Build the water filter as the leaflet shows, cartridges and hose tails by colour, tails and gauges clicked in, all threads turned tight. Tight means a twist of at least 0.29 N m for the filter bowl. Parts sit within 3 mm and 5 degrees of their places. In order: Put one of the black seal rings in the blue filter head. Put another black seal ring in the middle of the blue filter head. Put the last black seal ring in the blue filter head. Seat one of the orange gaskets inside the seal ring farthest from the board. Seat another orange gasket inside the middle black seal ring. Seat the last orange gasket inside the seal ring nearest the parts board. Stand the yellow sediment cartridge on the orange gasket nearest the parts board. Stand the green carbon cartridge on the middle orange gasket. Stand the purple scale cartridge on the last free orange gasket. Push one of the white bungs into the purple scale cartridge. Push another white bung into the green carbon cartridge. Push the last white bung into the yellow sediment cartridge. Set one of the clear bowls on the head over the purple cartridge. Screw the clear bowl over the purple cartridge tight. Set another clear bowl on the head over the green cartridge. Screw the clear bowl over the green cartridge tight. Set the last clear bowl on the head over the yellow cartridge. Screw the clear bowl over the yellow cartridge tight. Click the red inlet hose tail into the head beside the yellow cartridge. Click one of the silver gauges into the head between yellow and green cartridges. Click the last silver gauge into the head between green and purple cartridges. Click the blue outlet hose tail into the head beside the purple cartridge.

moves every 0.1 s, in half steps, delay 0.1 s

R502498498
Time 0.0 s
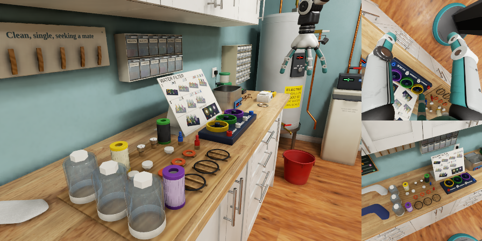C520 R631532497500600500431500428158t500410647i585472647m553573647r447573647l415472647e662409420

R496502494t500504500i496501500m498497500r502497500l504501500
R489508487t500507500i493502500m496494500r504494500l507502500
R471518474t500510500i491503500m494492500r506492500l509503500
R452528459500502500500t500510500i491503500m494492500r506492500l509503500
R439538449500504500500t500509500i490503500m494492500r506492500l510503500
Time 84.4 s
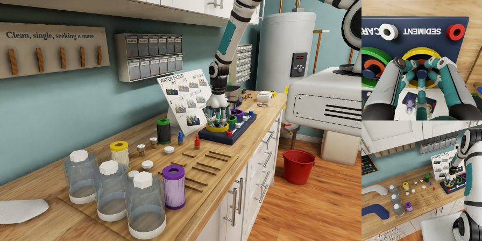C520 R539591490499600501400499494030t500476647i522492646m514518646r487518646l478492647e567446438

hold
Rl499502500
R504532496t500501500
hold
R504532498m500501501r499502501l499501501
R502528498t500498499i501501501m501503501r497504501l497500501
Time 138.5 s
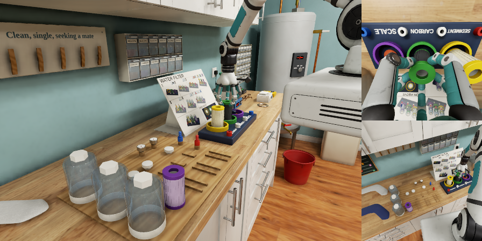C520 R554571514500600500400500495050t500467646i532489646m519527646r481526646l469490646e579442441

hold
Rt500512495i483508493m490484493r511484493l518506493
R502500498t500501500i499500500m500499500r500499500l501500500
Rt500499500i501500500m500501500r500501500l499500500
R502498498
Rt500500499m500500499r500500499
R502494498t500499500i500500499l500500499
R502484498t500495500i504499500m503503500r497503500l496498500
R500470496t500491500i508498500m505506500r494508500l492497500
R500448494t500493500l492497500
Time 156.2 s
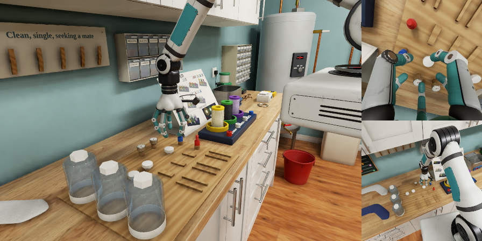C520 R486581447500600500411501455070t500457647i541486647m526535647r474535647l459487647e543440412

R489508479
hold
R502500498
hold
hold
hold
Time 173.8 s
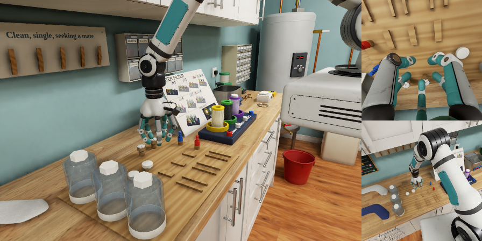C520 R474580426501600500401501511052t500466647i532490647m520527647r480527646l468489647e537439400

R464512454
R478508469
R489504483
R496500494
hold
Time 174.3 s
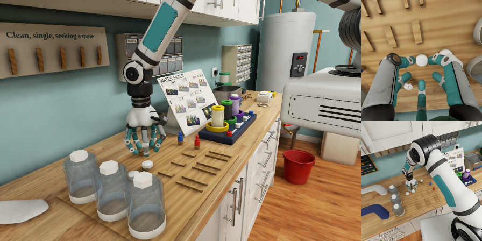C520 R466583416501600500401501511052t500466647i532490647m520527647r480527646l468489647e531444395

hold
R504498500
hold
hold
R506498502
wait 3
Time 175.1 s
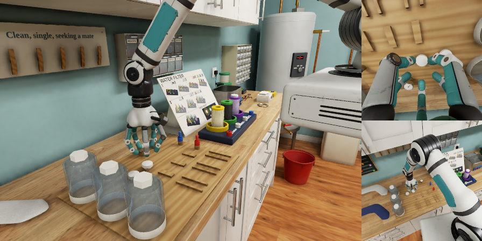C520 R467583416500600500401500511052t500466647i532490647m520527647r480527646l468489647e531444395

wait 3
R504506500
R504518500
R504534500
R504546500
R502546500
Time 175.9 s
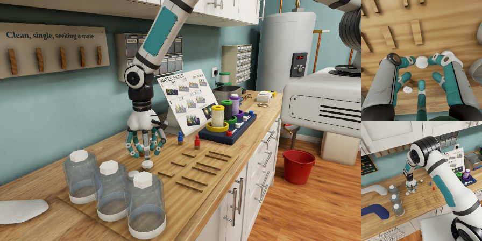C520 R467587416501600500401500511052t500466647i532490647m520527647r480527646l468489647e530447396

R502538500
R504524498
R504512500
R504504500
R502500500
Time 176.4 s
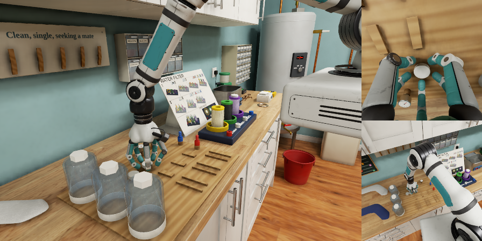C520 R467597416500600500401500511052t500466647i532490647m520527647r480527646l468489647e526453397

hold
hold
Rt500503499i498500499m498498499r501499500l501501500
Rt500506499i495501499m497495499r503497500l505502500
Ri495501500m497495500
Rt500505500m497496500r502496500l505501500
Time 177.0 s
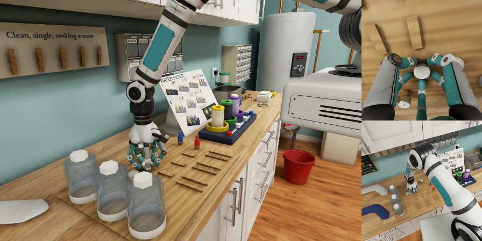C520 R467597416500600500401500511046t500470646i530490646m518525646r482526646l470490647e526454397

Rt500504500i496501500m497496500r502496500l505501500
Rt500504500i495502500m497496500r502496500l505501500
Rt500504500m497496500r503497500l505502500
Rt500499500i496502500m499500500r503496500l505502500
Rt500499500i499500500r501499500l500500499
Rt500505498i493502497m495493496r504495497l507502496
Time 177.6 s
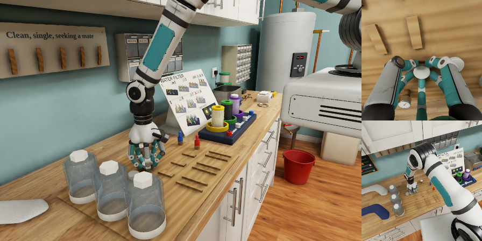C520 R467597416500600500401500511035t500474647i524492647m515521647r485521647l476492647e526453397

Rt500511496i487504493m491487493r508490493l514504493
Rr508490494
R504496500i487505494l513505494
R504484500t500509496
R504470502m491488493r507490494
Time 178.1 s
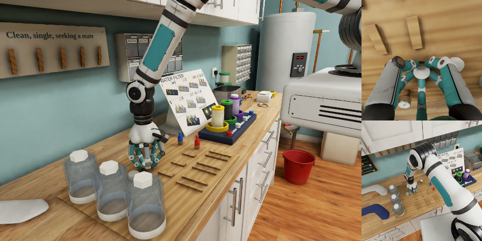C520 R467597416500600500401500511033t500476646i523492646m514520646r486520646l477492646e526453397

R510450507i486505493l514504493
R517432517t500510495m491487493r508489494
R532426534l514505493
R547432551500498500500i485505493
R559444563i485505492m490486492r509489493l515505492
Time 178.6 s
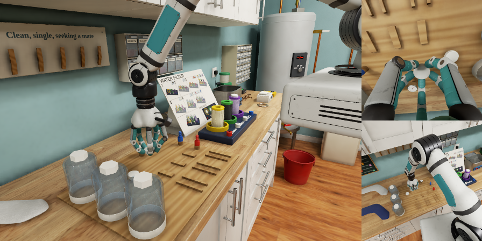C520 R470583420500600500401500510032t500476646i523492646m514520646r486520646l477492646e533443397

R564452570500496500500t500511495i484505492r509487493l516505492
R566458572500496500500t500512494i483505491m489484490r510487492l517506491
R566462572500494500500i483506491r510486492
R568466572500494498500
R568468574500494498500
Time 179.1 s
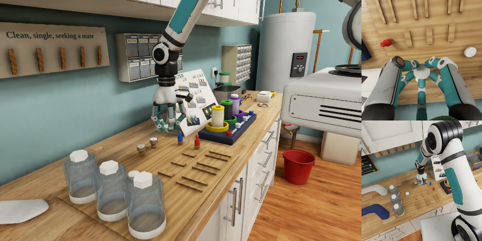C520 R487570439499600500400499506032t500476646i523492646m514520646r486520646l477493646e547432405

R568470574500494500500
R570472574500492500500
R570472576500492498500
R570474576502494498500
R570478576502494500500
